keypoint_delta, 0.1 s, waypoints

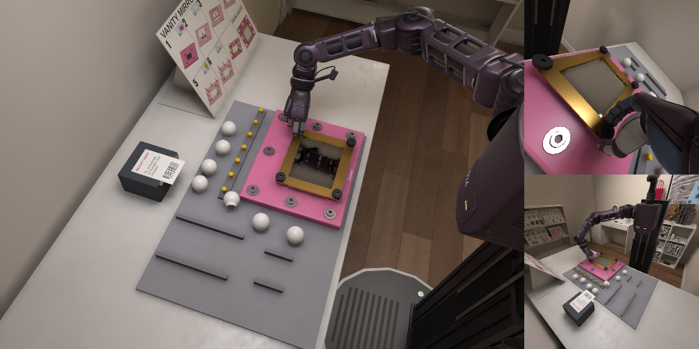R 141 877 783, 2 100 9, -19 10 -98, 29, tips 13 19 105, 20 60 106, 5 60 105, -8 34 55, -18 32 50. Base. Camera 943, 3 82 57, 100 -4 0

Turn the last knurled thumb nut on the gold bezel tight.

R508500501448500493518500505t501500500i500501500m501499500r500499498l500500499 B500500499
